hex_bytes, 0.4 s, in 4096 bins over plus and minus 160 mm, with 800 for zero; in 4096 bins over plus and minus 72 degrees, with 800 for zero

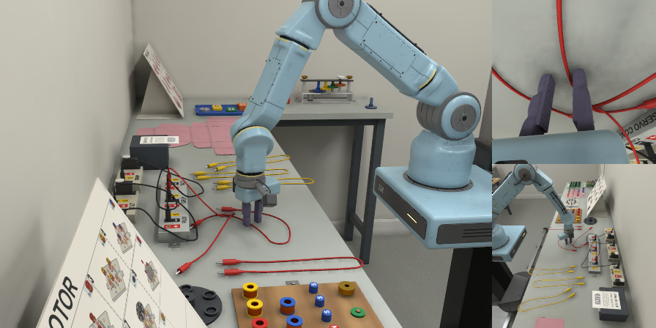R 17 496 1035, -1 100 0, -77 -1 -63, 22. Base. Camera 511, 1 33 94, 100 -2 0

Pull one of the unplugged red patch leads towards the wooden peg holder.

7FF7F7810800800800FF4800800800
